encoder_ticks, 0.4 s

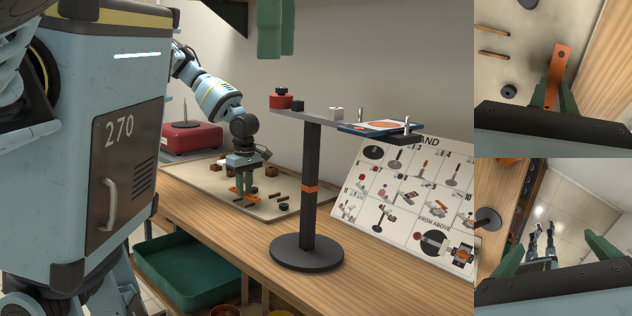R joints 122 44 -74 104 -64 115 -111, 373 -216 495, 0 0 -100, 0 -100 0, 110. L joints 90 106 -122 120 69 -54 -18, 181 524 48, 0 1 -100, -62 -78 -1, 23. Torso joints 509. Base. Camera 432 -654 498, -22 94 -27, 97 23 0
3439,2544,1208,3233,1317,3360,783,110,3070,3251,662,3410,2830,1439,1844,23,509,0,0,2048

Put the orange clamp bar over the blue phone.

3438,2543,1207,3233,1317,3360,782,110,3093,3254,813,3447,2927,1282,1814,0,509,0,0,2048
